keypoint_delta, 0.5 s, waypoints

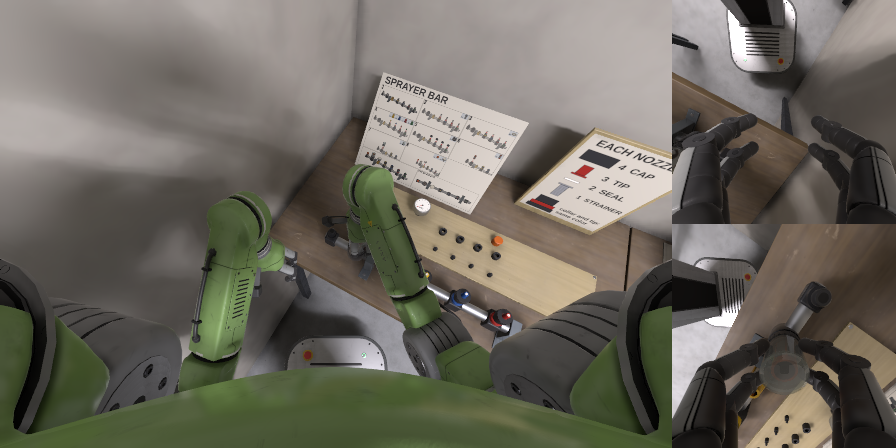R 59 688 297, 0 100 0, -8 0 100, 31, tips 19 -23 146, 18 24 146, -18 23 146, -18 -22 146. L -150 641 202, -1 100 0, -100 -1 -1, 60, tips 18 38 147, 18 -38 147, -18 -38 147, -18 38 147. Base. Head 0 63. Camera 808, 0 89 45, 100 0 0

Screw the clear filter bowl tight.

R500499500481501489518501510t500493500i500508500m500507500r500493500 L500500500504500499495500499t500500500i500500500m500500500r500500500 B500500500
